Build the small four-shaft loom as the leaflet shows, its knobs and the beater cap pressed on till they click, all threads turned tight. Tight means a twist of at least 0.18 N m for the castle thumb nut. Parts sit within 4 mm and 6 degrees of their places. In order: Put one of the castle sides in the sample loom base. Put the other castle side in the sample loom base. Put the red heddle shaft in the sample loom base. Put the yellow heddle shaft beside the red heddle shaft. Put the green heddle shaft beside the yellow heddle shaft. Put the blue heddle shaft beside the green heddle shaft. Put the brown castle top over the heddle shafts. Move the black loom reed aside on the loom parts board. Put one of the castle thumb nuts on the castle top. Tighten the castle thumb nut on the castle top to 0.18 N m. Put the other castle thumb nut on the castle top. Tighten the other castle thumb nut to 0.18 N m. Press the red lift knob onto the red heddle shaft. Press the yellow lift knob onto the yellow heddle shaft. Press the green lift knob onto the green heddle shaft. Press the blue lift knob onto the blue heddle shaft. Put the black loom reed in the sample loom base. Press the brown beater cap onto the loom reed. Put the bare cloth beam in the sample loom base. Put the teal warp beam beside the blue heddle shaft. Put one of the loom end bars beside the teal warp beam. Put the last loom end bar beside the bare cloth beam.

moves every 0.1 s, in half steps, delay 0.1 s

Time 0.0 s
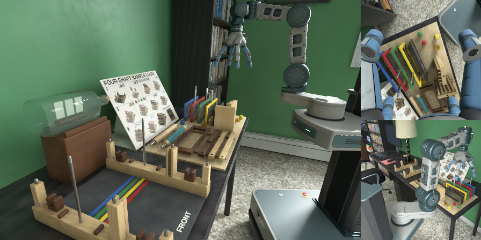C520 R571516536500600500499500400160t500407658i593500658m500593658r407500658e635460513

hold
R500494500
R500484500e500484500
R500474498e500472504
R500472502e500470504
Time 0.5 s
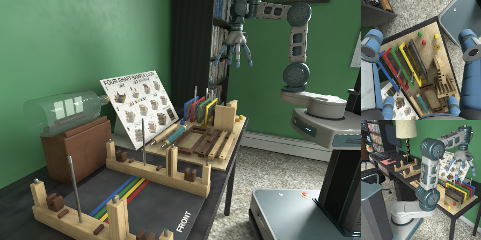C520 R571514535500600500499500400160t500407658i593500658m500593658r407500658e635459512

R500484500e500484502
hold
hold
hold
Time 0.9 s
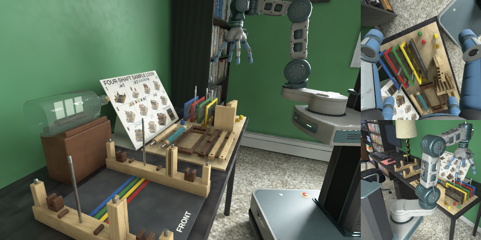C520 R571511535500600500499500400160t500407658i593500658m500593658r407500658e635454513

hold
B500500502
B500500509
B500500521
B500500533
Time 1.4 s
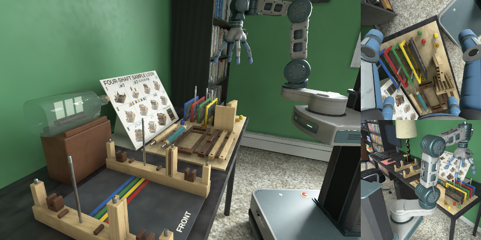C520 R570511534500600500501500400160t500407658i593500658m500593658r407500658e635455513

B500500543
B500500551
R500500498 B500500559
B500500565
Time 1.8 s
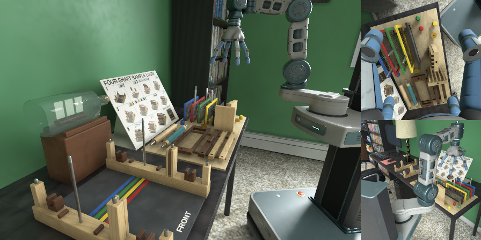C520 R562511517500600500515500401160t500407658i593500658m500593658r407500658e630455507

B500500571
B500500574
R500498498 B500500576
B500500577
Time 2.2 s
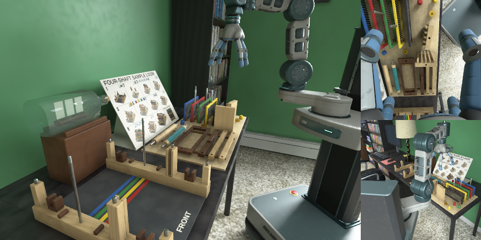C520 R555511490500600500536500407160t500407658i593500658m500593658r407500658e624455495

B500500576
R500500500 B500500573
B500500568
B500500562
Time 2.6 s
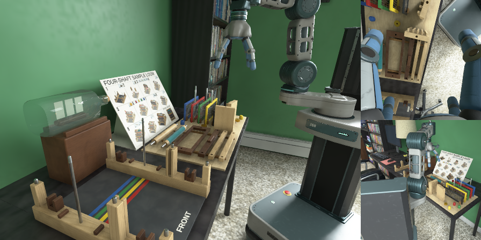C520 R554511461500600500557500418160t500407658i593500658m500593658r407500658e620455481

B500500554
R500500502 B500500545
B500500535
R498500502 B500500525
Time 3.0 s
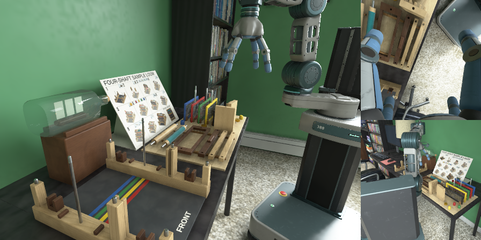C520 R558511441500600500569500428160t500407658i593500658m500593658r407500658e620455471

B500500514
R498500502 B501500504
R500500502 B507500499
B516500499
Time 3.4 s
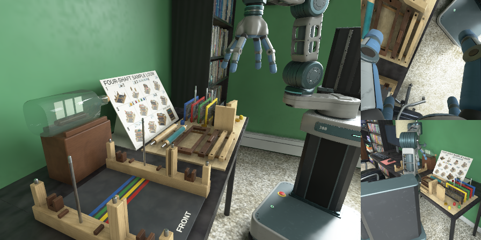C520 R559511436500600500572500430160t500407658i593500658m500593658r407500658e620455468

B526500499
B535500500
B542500500
B549500500
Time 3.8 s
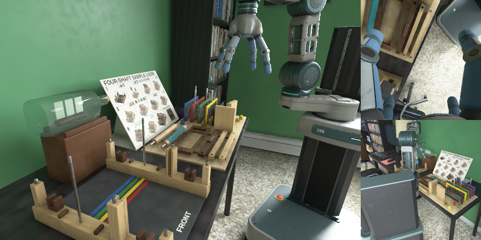C520 R550511427500600500572500430160t500407658i593500658m500593658r407500658e612455460

B555500500
B560500500
B564500500
B566500500
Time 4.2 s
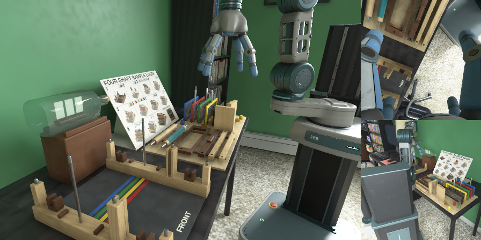C520 R532511409500600500572500430160t500407658i593500658m500593658r407500658e595455443

B567500500
B566500500
B565500500
B562500500
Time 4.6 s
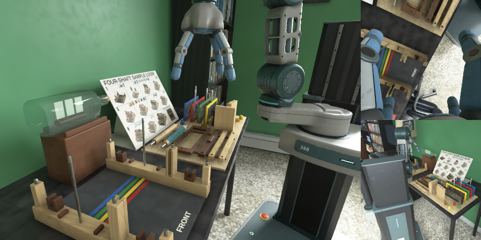C520 R511511387500600500572500430160t500407658i593500658m500593658r407500658e575455421

B557500500
B551500500
B545500500
B538500500
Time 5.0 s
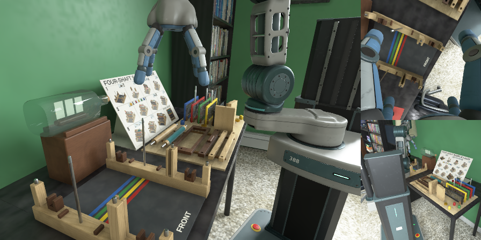C520 R494511370500600500572500430160t500407658i593500658m500593658r407500658e557455402

B530500500
B521500500
B511500500
B503500499
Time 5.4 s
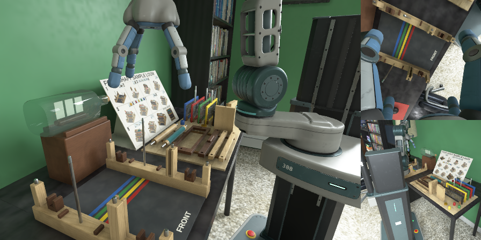C520 R485511361500600500572500430160t500407658i593500658m500593658r407500658e547455392

B499500493
B499500483
B500500472
R498502502 B500500464
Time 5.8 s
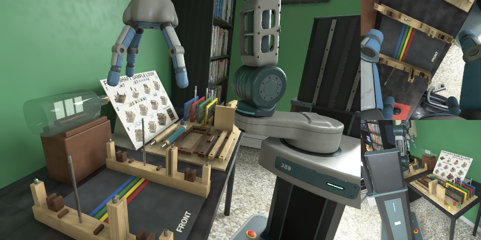C520 R484511365500600500569500428160t500407658i593500658m500593658r407500658e546455393

B500500456
R500500502 B500500449
B500500443
B500500437
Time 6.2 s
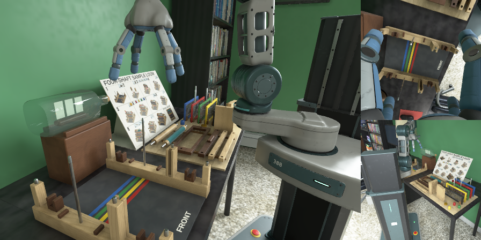C520 R481511383500600500558500419160t500407658i593500658m500593658r407500658e546455401

R500500502 B500500432
B500500427
B500500424
B500500422
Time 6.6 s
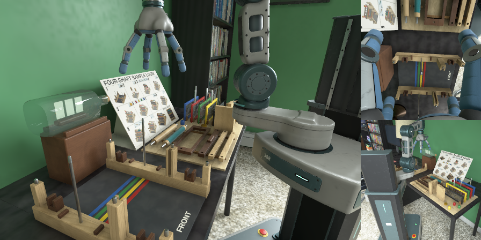C520 R481511411500600500539500408160t500407658i593500658m500593658r407500658e549455414

B500500421
B500500421
B500500422
B500500424
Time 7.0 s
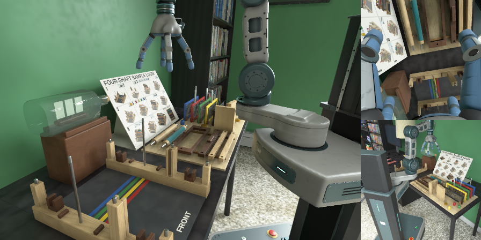C520 R488511441500600500516500401160t500407658i593500658m500593658r407500658e555455427

B500500427
B500500432
B500500438
B500500444
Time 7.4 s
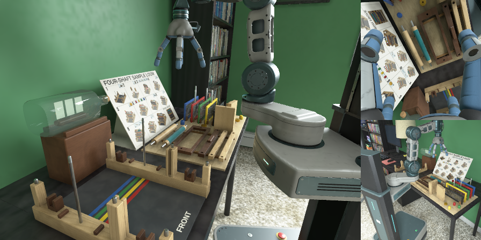C520 R501511466500600500494500400160t500407658i593500658m500593658r407500658e563455438

B500500451
B500500459
B500500467
R498498498 B500500476
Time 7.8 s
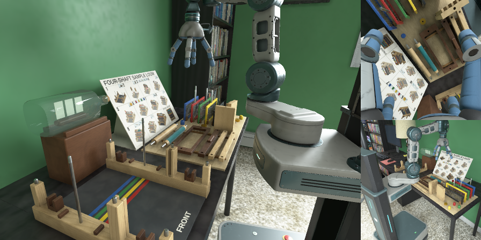C520 R512511480500600500479500402160t500407658i593500658m500593658r407500658e570455445

B500500485
R498500496 B500500494
R500500498
hold
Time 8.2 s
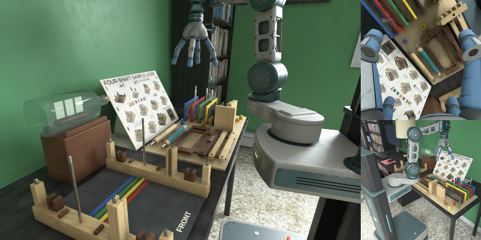C520 R515511484500600500476500403160t500407658i593500658m500593658r407500658e573455446

hold
R502502504498502502500t500504501i495500502m500495502r505500502e480498488 B500500500
R506504501498506502500t500516505i475500507m500475507r525500507e463498472
R507506493496506502500t500507503i489500504m500489504r511500504e463500476
R509504493496506504500t500519504i470500505m500470505r530500505e473502495
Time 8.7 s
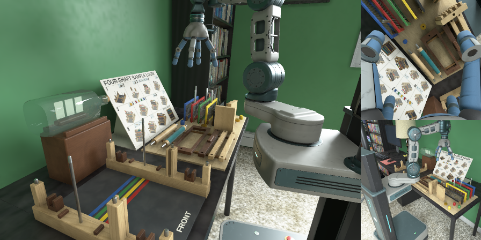C520 R516511484499600499474499404155t500412659i587500660m500587660r413500660e569454444

R518510498495512505500t500495496i509500495m500509495r491500495e494498485
R528524497491520505500e518496462
R535532492489524507500t500496496i511500494m500511494r489500494e529496456
R542536495491528507500t500501500i502500499m500502499r498500499e532498462
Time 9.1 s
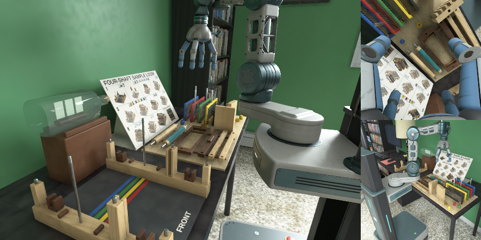C520 R519514483495600495465493407144t500416659i579500661m500579661r421500661e568454439

R544538495491532505500t500515503i479500503m500479503r521500503
R545540491492532503500t500508499i494500499m500494499r506500499
R547540490492532503500t500507499i495500498m500495498r505500498
R547540492494532499500t500505498i499500497m500499497r501500497
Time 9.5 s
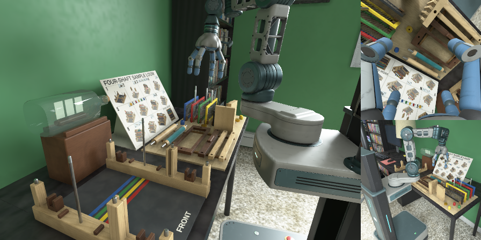C520 R528522481489599490446485417126t500426660i571500661m500571661r429500661e574454432

R545540493496532496500t500509499i493500498m500493498r507500498
R543540491497532494500t500510499i490500499m500490499r510500499
R543540489499532492500t500511500i489500500m500489500r511500500
R545538491503532490500t500512500i488500500m500488500r512500500
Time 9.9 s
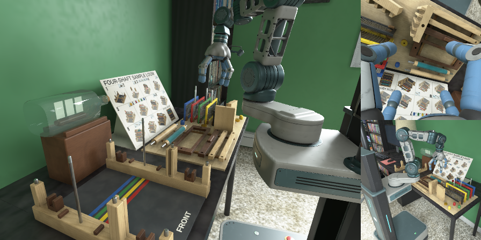C520 R538531479487599489428483433113t500435657i567500657m500567657r433500657e578455425

R543538491505532487500t500512500i488500500m500488500r512500500
R543540489507532487500t500512500i488500500m500488500r512500500
R539542491509532487500t500512500i488500500m500488500r512500500
R533546492509526487500t500505500i488500500m500488500r512500500
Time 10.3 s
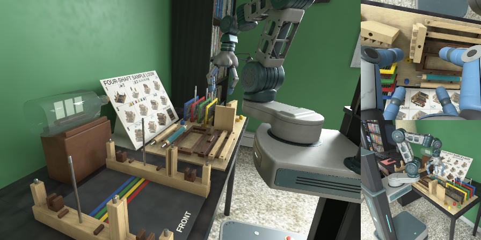C520 R547540477492599493413490452085t500449657i554500657m500554657r446500657e581457418

R524548495507520489500t500505500i495500500m500495500r505500500e494504487
R512538499505510491500t500503500i495500500m500495500r505500500e452496484
R504526498504504496500t500511497i486500496m500486496r514500496e419492477
R500520496t500501500i498500500m500498500r502500500e430492484
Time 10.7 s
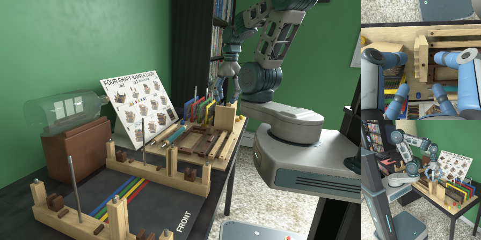C520 R553549476499600499406498466068t500457658i544500658m500544658r456500658e577458414

R502516498502500498500i501500500m500501500r499500500e459494495
R502508500e484496498
hold
R500500500
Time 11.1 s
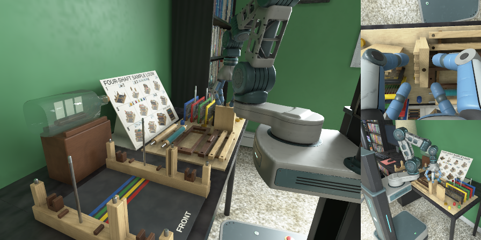C520 R553553476500600500406500466063t500459657i541500657m500541657r459500657e567456412

hold
hold
R500508500e486496504
R500518500e473494507
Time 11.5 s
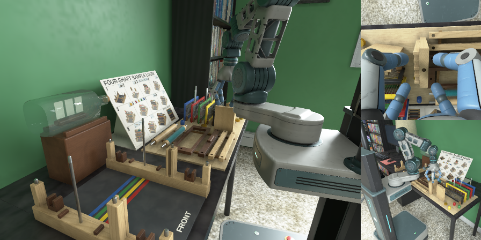C520 R553553476500600500406500466064t500458658i541500657m500541657r459500657e567456412

R498530500e465492514
R500536498t500506500i495500501m500495501r505500501e466492520
R500532498t500512500i489500501m500489501r511500501e474492519
R500524500t500512500i489500500m500489500r511500500e484496514
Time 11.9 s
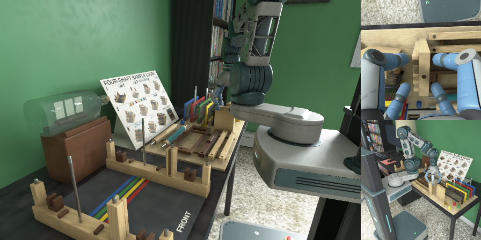C520 R553559476500600500406500466059t500461658i539500657m500539657r461500657e561455415

R500512500t500504499i494500498m500494498r506500498e493498507
Rt500514494i478500490m500478490r522500490
Rt500526486i461500477m500461477r539500477
Rt500534479i452500466m500452466r548500466
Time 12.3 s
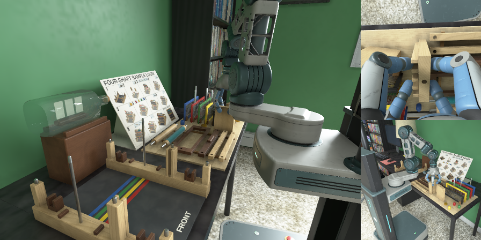C520 R553562475500600500406500466041t500470656i530500656m500530656r470500656e559454417

Rt500533480i454500467r546500467
Rt500532481r544500468
Rt500531482i455500468
Rr544500469
hold
R500498502
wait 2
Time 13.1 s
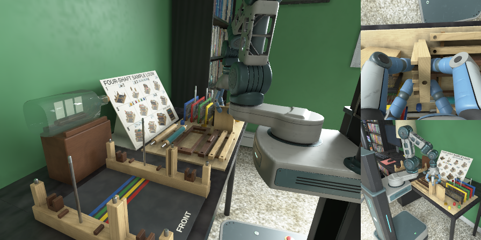C520 R553562476500600500406500466039t500472655i528500656m500530656r472500655e559454417

hold
R500482500
R500462500e489502471
R498436496e481502456
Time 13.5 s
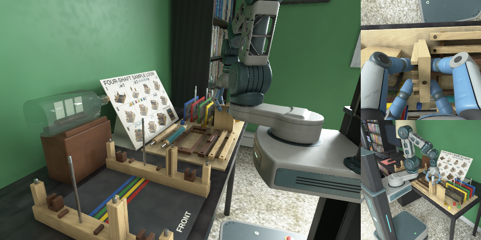C520 R553559476500600500406500466039t500472655i528500656m500530656r472500655e559454417

R493414491e486504447
R490406485
R486412480
R478420470
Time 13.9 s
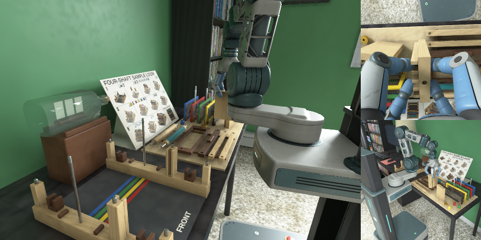C520 R552542473500600500406500466039t500472655i528500656m500530656r472500655e556455406

R471428461
R466438452
R459448444
R454458437
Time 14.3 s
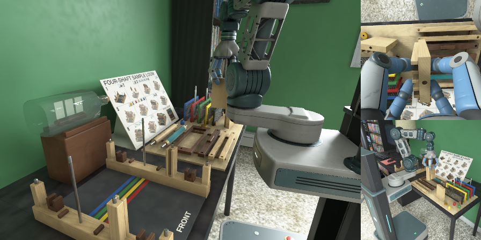C520 R546527465500600500406500466039t500472655i528500656m500530656r472500655e557458395

R449466429
R442474420
R438482415
R435486411498498500500
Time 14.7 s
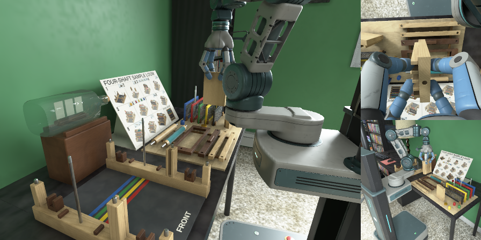C520 R534521449500600501406500466039t500472655i528500656m500530656r472500655e562460384

R435486409m500452465e526500467
R435486409e523496473
R435488407e522492483
R435488409e517490494
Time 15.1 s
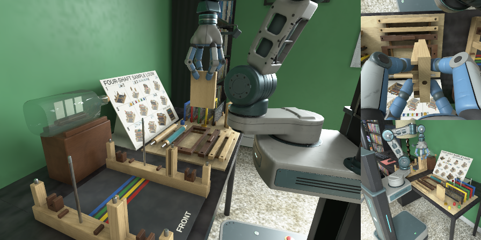C520 R520518430500600500406500466039t500472655i528500656m500530656r472500655e568459377

R435488409e508490499
R433488409500498502500e498488502
R433486409
R433486409
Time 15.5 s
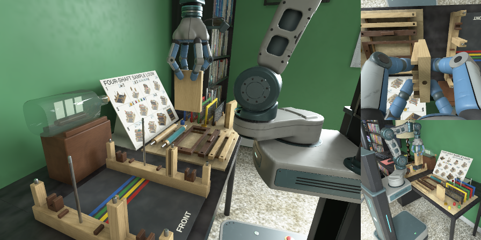C520 R506516410500600500406500465039t500472655i528500656m500530656r472500655e570457377

R433488409
R433488409
R433486411
R433486411
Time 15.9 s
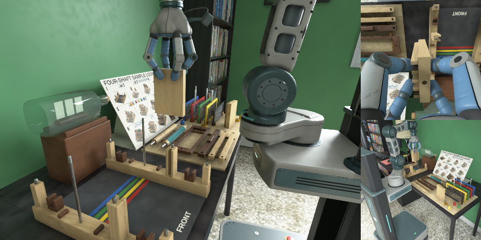C520 R492513391500600500406501465039t500472655i528500656m500530656r472500655e564454378

R433486409
R433486409
R431486409500498502500
R431484409
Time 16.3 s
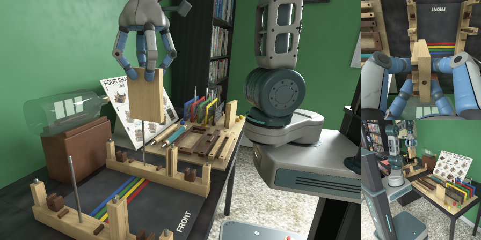C520 R478511371500600500406500465039t500472655i528500656m500530656r472500655e551454376

R431484409500498502500
R431484409
R431488409
R436490415
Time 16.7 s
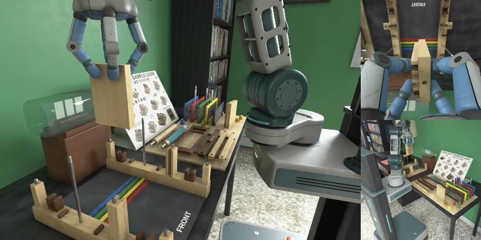C520 R464508352500600501407501464039t500472655i528500656m500530656r472500655e534459370

R441492424
R450502437e412568470
R460518450e427568476
R472528469e458544485
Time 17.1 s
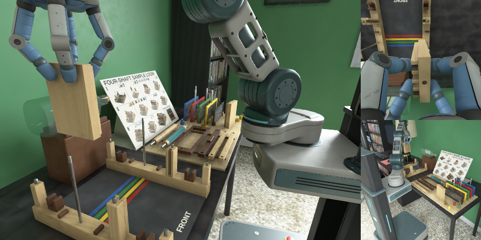C520 R453507336500600501407500464039t500472655i528500656m500530656r472500655e515472362

R486532484e495506495
R495524495e512484503
Re510488503
R498502502
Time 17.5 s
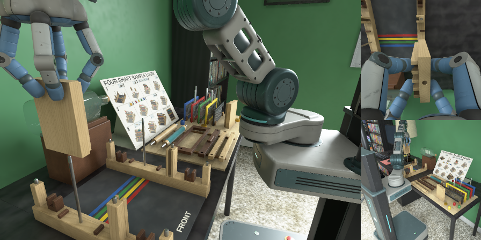C520 R450513333500600500407500464039t500472655i528500656m500530656r472500655e511476360

hold
hold
hold
R500502502498500500500
R498508502496502500500
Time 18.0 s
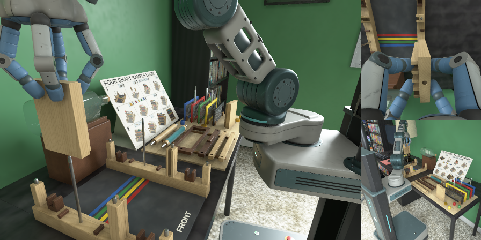C520 R450513333500600500407500464039t500472655i528500656m500530656r472500655e511475360

R498510504496504502500
R500510504
R500508502m501452464
R500498500
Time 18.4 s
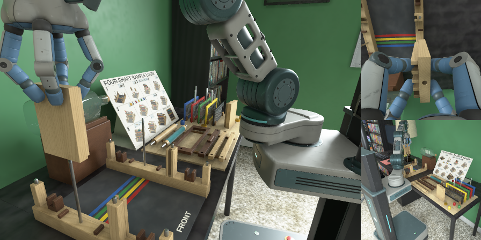C520 R450515334499600498406498465039t500472655i528500656m500530656r472500655e514472361

hold
hold
hold
hold
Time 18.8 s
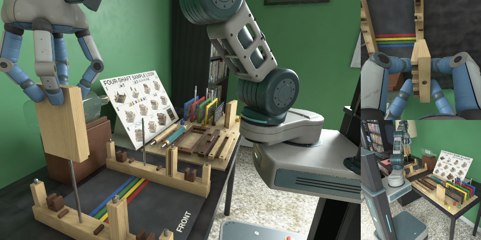C520 R450515333499600498406498465039t500472655i528500656m500530656r472500655e514472361

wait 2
R500498502
R500496502
R502494502500502500500m501452464
Rm501452464
Rm501452464
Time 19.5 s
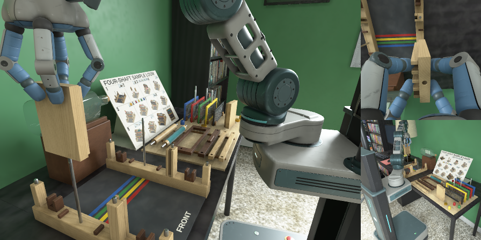C520 R450515334499600498406498466039t500472655i528500656m500530656r472500655e514472361

Rm501452464
R500502500m501452464
R500508500t500531483m501452464
R502510500m501452464
R500498500m501452464
